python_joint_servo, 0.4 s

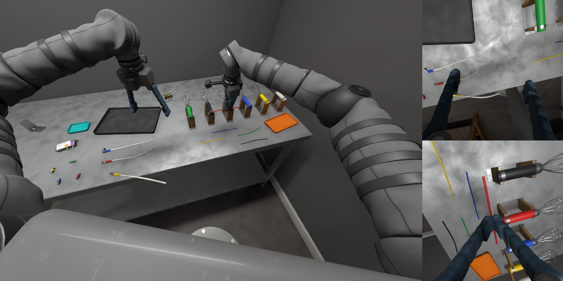R joints 89 6 -86 65 -137 105 -88, 660 18 134, 22 -1 -98, 89 40 20, 0. L joints 98 59 -85 106 140 -124 91, 493 320 209, 0 0 -100, 0 -100 0, 124. Camera 95 12 571, 62 10 -78, 16 -99 0
right.servo_j([1.549, 0.106, -1.498, 1.140, -2.396, 1.838, -1.536])
right.gripper.move(0.000)
left.servo_j([1.709, 1.038, -1.490, 1.858, 2.451, -2.166, 1.590])
left.gripper.move(0.124)

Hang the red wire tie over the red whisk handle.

right.servo_j([1.540, -0.036, -1.471, 0.720, -2.362, 1.659, -1.716])
left.servo_j([1.708, 1.038, -1.490, 1.858, 2.452, -2.166, 1.589])
